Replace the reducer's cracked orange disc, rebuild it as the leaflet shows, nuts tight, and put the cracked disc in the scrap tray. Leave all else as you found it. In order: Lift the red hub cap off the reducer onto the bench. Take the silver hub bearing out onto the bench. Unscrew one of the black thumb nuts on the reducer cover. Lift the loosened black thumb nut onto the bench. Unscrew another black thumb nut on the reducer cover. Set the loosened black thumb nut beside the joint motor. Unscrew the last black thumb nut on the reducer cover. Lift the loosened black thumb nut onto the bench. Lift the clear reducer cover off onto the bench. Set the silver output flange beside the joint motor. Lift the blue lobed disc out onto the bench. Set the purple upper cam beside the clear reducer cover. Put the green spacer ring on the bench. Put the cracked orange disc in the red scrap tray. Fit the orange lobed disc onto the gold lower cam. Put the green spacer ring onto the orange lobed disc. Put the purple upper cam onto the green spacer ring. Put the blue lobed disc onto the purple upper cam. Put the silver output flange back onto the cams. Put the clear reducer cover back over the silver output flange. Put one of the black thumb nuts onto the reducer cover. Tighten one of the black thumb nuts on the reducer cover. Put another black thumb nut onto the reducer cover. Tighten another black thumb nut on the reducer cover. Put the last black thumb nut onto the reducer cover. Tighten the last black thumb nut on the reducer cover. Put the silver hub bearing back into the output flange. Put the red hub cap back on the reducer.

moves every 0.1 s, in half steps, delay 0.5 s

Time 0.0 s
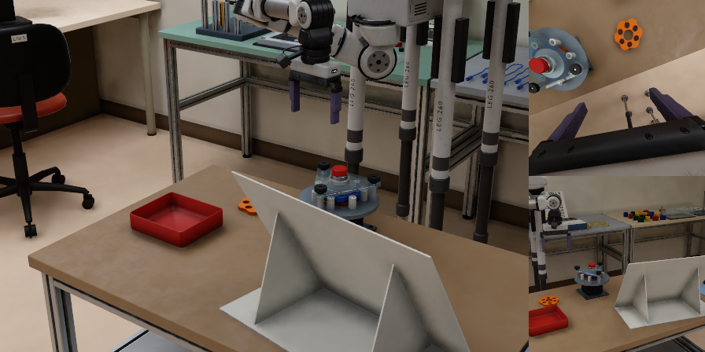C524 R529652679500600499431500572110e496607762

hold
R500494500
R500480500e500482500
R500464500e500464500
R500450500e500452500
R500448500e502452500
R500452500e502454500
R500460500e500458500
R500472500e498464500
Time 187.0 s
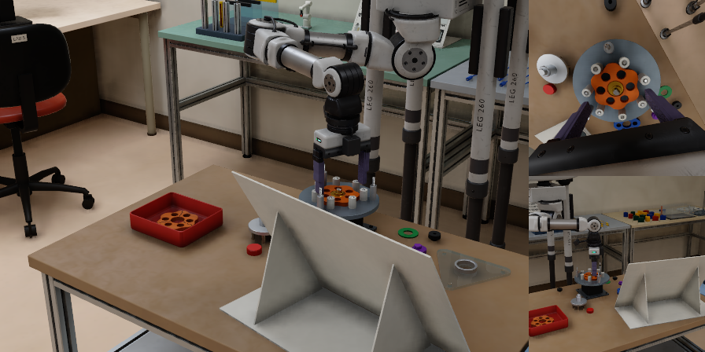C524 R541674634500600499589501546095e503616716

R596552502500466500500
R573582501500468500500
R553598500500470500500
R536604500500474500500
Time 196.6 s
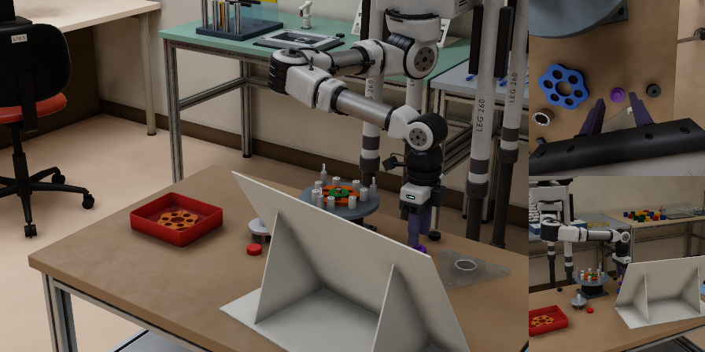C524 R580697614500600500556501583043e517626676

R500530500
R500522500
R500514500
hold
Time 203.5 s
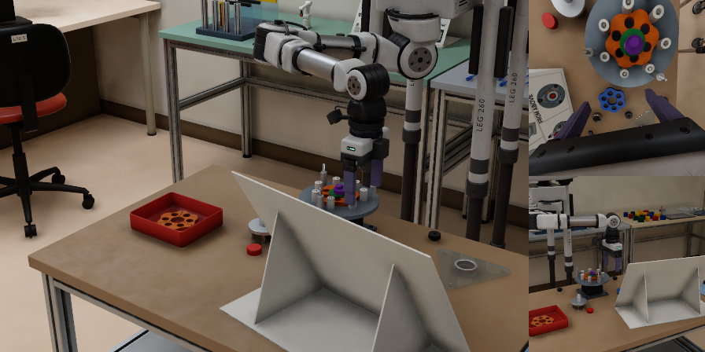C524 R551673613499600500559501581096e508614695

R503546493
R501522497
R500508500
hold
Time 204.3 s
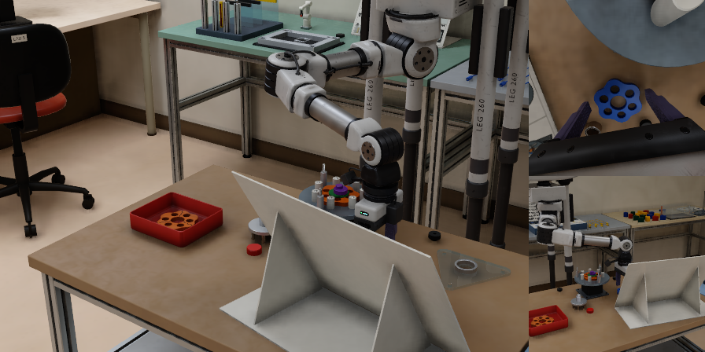C524 R556699601499600500560501580096e514628680

R500520500
hold
R500504500
hold
R500500500500500500460
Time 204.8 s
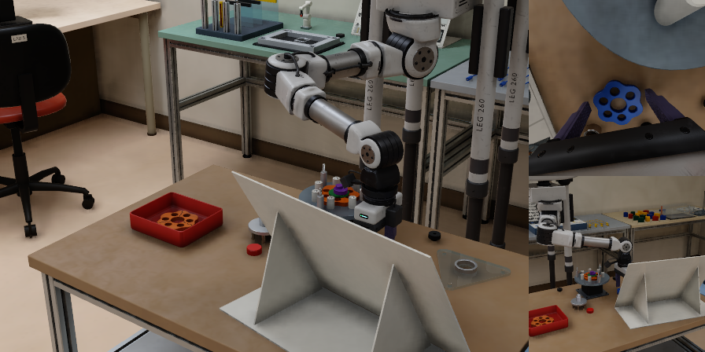C524 R556702601499600499560501580096e514629680

R500500500500500500460
R500500500500500500460
hold
R500500500500500500460
R500500500500500500490
R500500500500500500490
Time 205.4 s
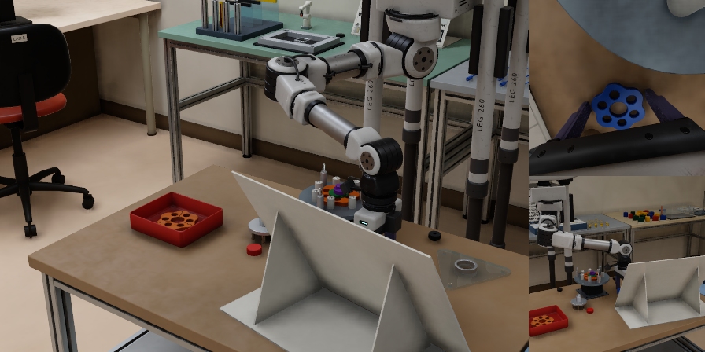C524 R556704601500600499560501580096e514631680

R500500500500500500490
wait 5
R500478500
R498452501
R496424505
R495408511e492458517
R488402525e488458528
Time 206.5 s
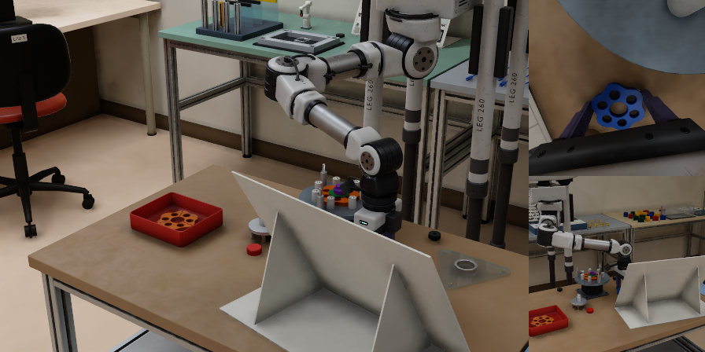C524 R556704601500600499560501580085e514631680

R481406540
R474414554
R469424565
R463442576
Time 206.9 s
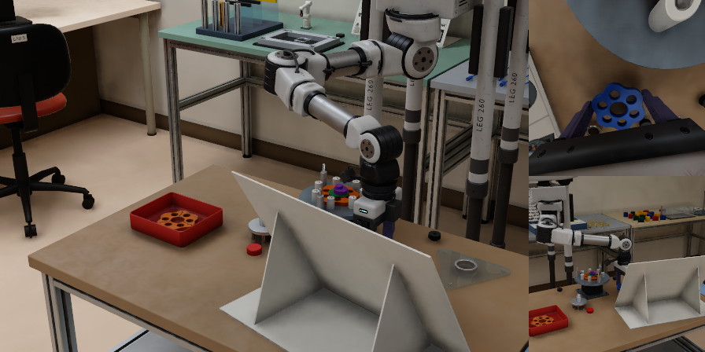C524 R556696602500600499560501580085e514626681

R457458585
R454478592
R456494591
R464522575
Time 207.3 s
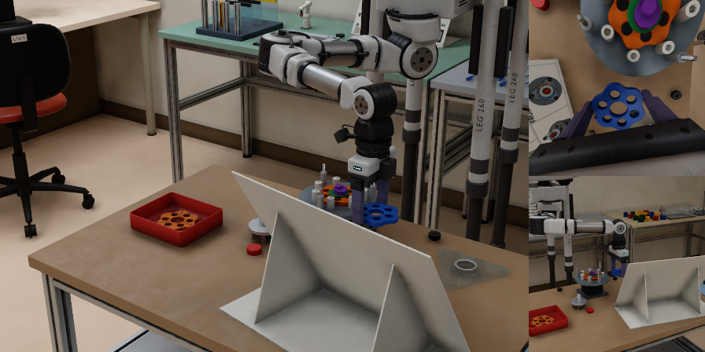C524 R552677609499600499560501580085e510617689

R474542557
R485546532
R493536512
R498520501
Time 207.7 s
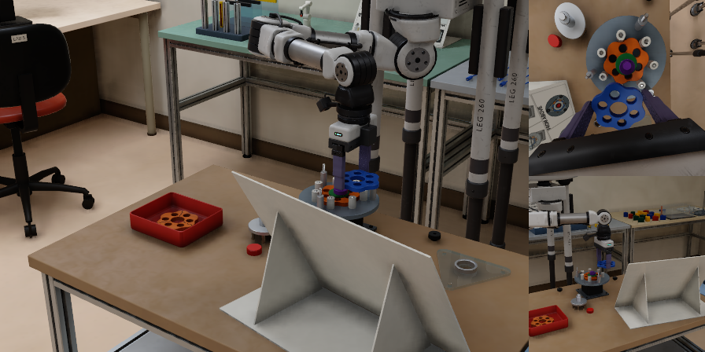C524 R544667626499600499560501580085e505612707

hold
hold
hold
R500500500
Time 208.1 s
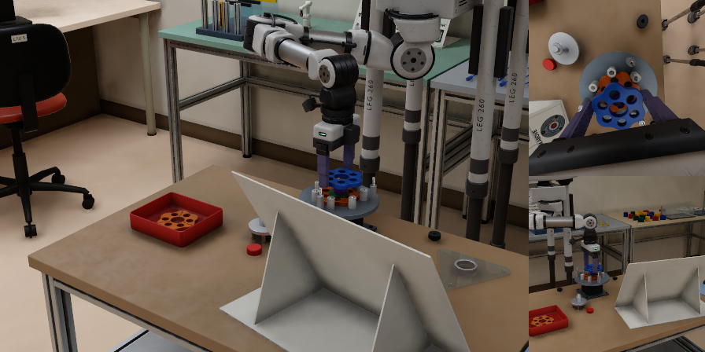C524 R538673638500600499560501580085e502616721

R500502500
R500506500
R500508500
R500510500
R500512500
R500512500
R500512500
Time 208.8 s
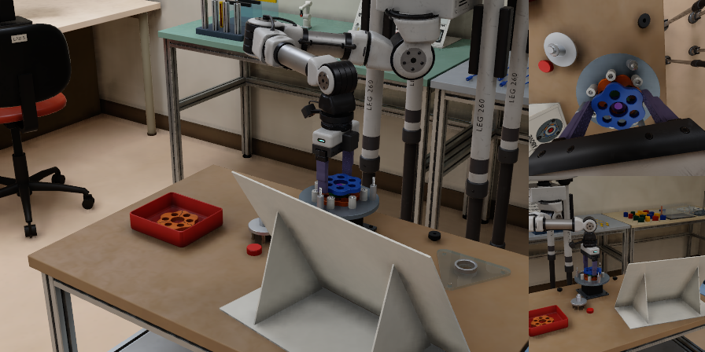C524 R538676638499600499560501580085e502617721

R500512500
R500512500
R500512500
R500500500
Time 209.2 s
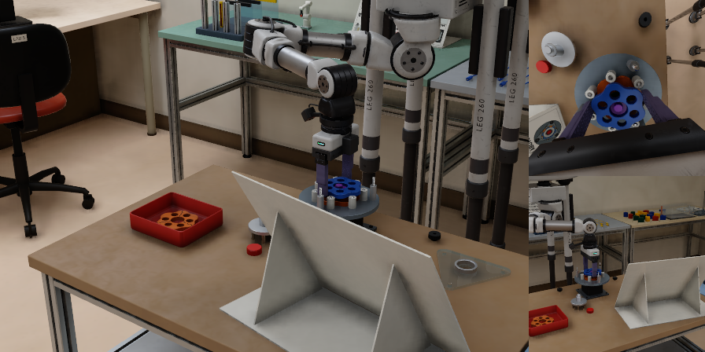C524 R538678638499600499560501580085e502618721

hold
hold
hold
hold
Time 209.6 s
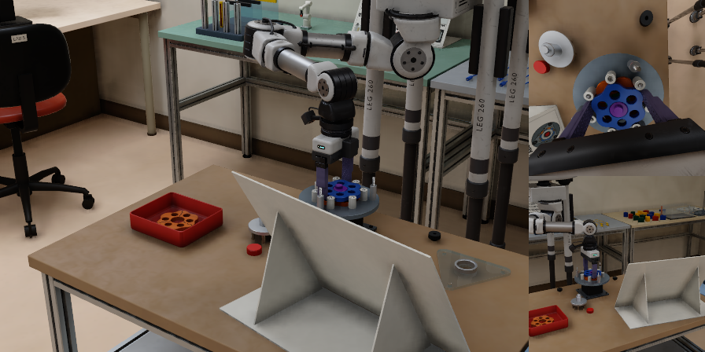C524 R538680638499600499560501580085e502619721

hold
R500500500500500500511
hold
hold
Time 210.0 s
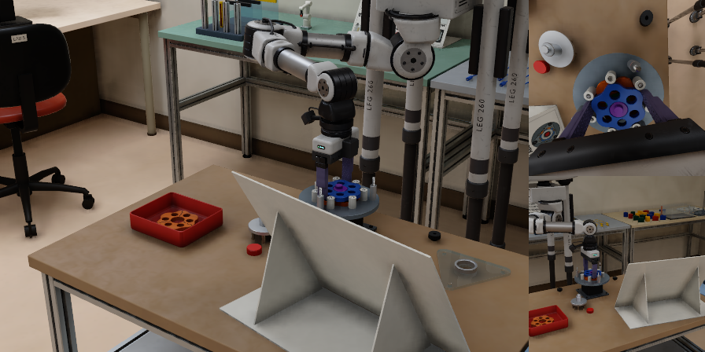C524 R538680638499600499560501580085e502619721

hold
hold
hold
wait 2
R500476500
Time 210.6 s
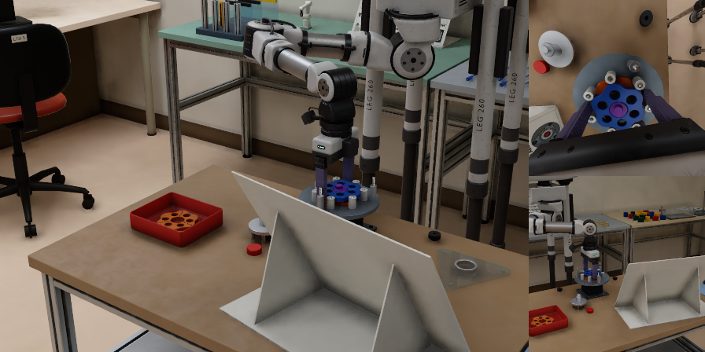C524 R538680638499600499560501580096e502619721

R500452500500500500460
R493438500500500500460
R482442498500500500460
R454464493500498500460
R427488489500498500464
R407514488500498500500
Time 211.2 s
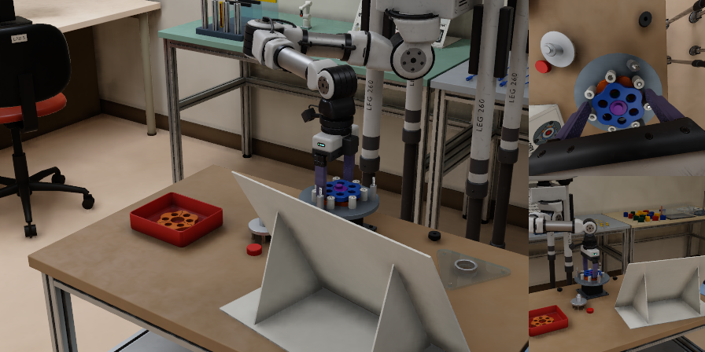C524 R538677638499600499560501580096e502618721

R402530487500496500500
R404548488
R412562488500496500500
R423564490
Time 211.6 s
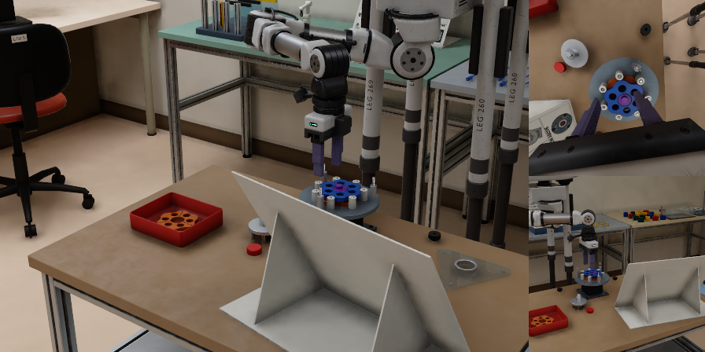C524 R532667638499600499560501580056e503613722

R436558491498496501500
R457548493
R478536496
R494520499
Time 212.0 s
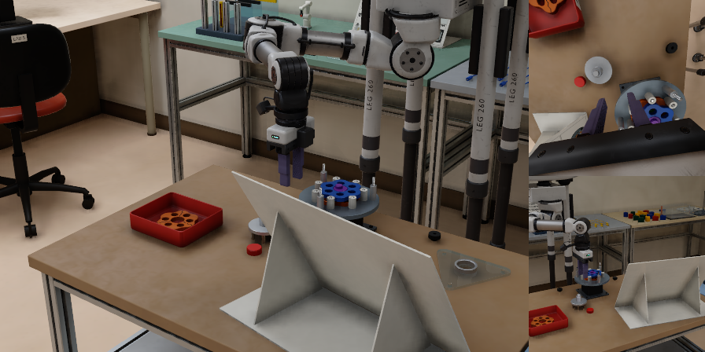C524 R512674635500600500558500581037e502617725

R500508500
hold
hold
R500520500
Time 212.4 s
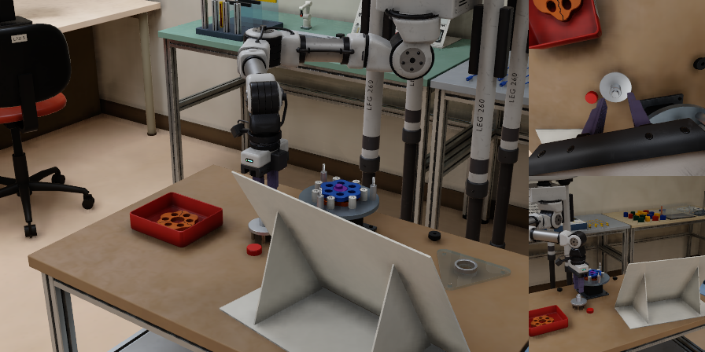C524 R501685634500600499556501583037e501624724

R500538500
R500546500
R499536498
R500522500
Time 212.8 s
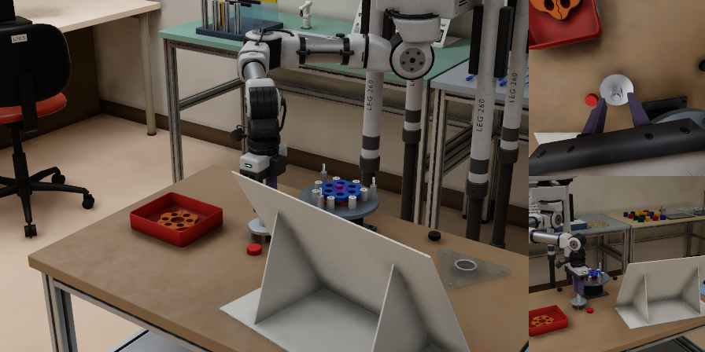C524 R501687634500600499556501583037e501625724

R500508500
hold
R500500500500500500463
hold
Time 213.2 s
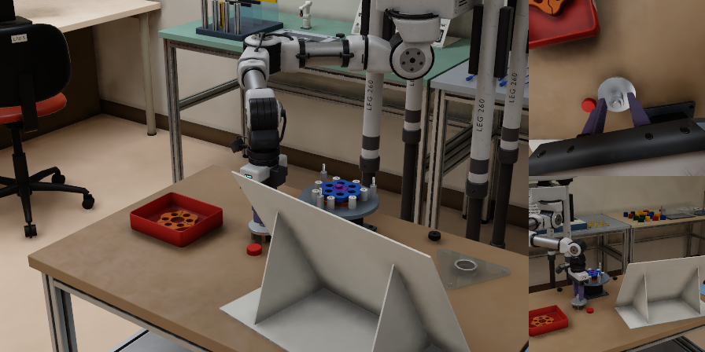C524 R501694634500600499556501583037e501628724

hold
hold
hold
hold
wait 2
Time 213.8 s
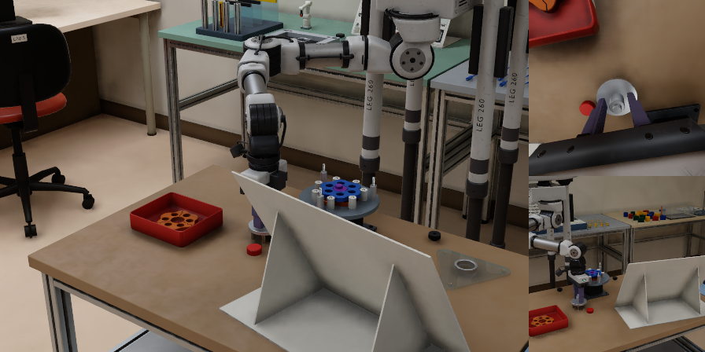C524 R500696634500600499556501583037e501630724

R500476500
R500450500
R504420499
R513404501
R531398503
R549406505e504460499
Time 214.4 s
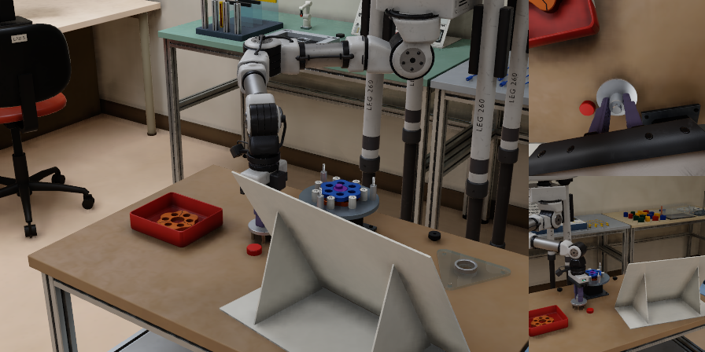C524 R500696634500600499556501583023e501630724

R568418507e505464497
R581430505
R592442507
R595456508
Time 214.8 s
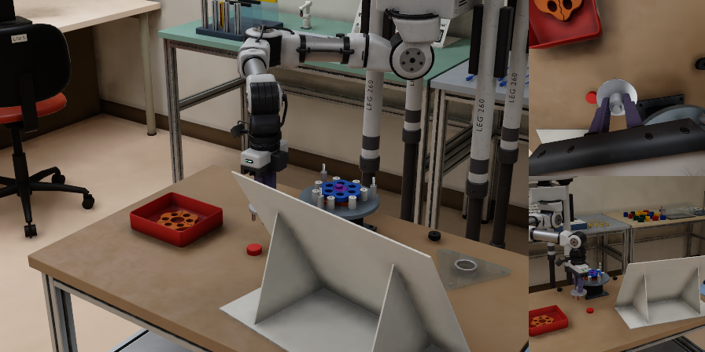C524 R502682634500600499556501583023e501622724

R591478508
R581502508
R567524505
R554536504
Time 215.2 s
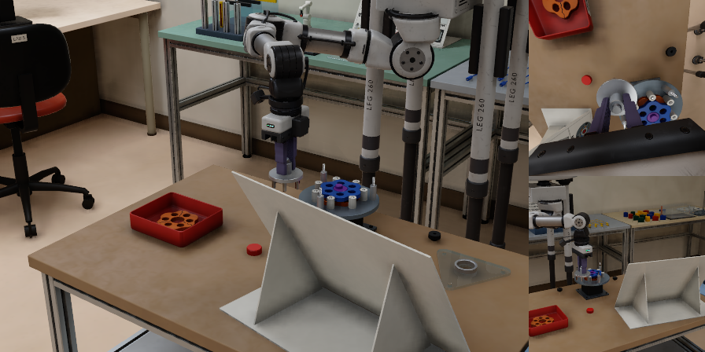C524 R514665635499600499556501583023e502614724

R533538502
R514534500
R503520501
hold
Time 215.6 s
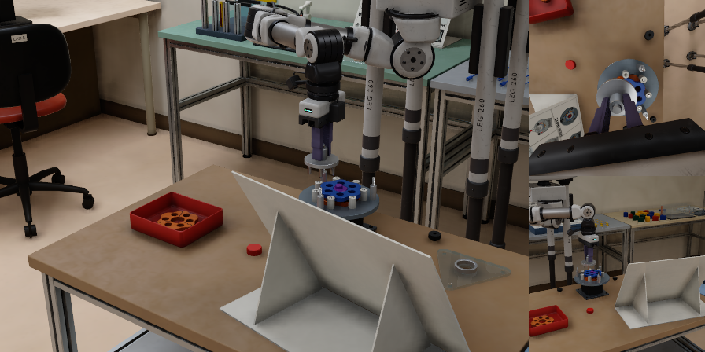C524 R533660636499600499556501583023e503609722

hold
hold
R500500500
R500502500
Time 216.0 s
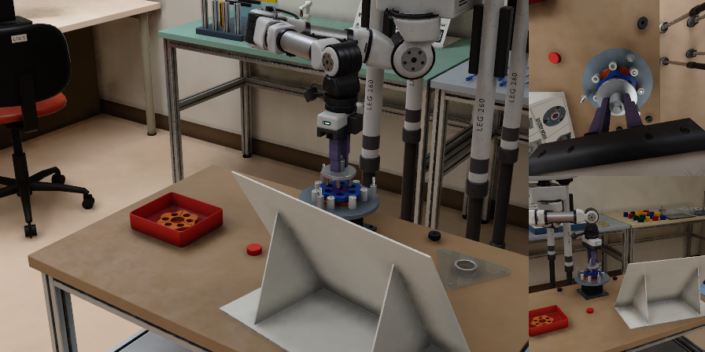C524 R540667637500600499556501583023e503612719

R500504500
R500508500
R500510500
R501512502
R501510502
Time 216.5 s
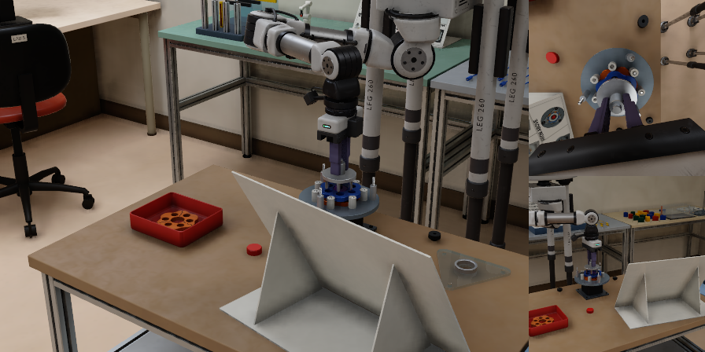C524 R540668637500600499556501583023e503612719

R500510500
R500510500
R500512500
R500512500
